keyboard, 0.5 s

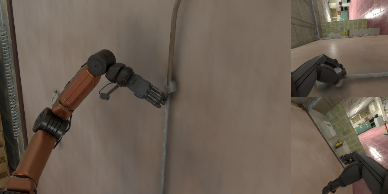R 41 895 507, 90 16 41, 41 2 -91, 81, tips 13 -10 103, 18 89 104, 3 90 105, -11 90 102. L 68 753 1205, 75 65 11, -41 34 85, 0, tips 17 -36 102, 19 -45 103, 5 -50 105, -10 -55 102. Camera 2106, 2 52 86, 100 -4 0

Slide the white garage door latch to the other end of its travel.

R> a1 L> a2 r43 thumb 1 -2 -1 middle -1 0 1 ring 0 2 -1
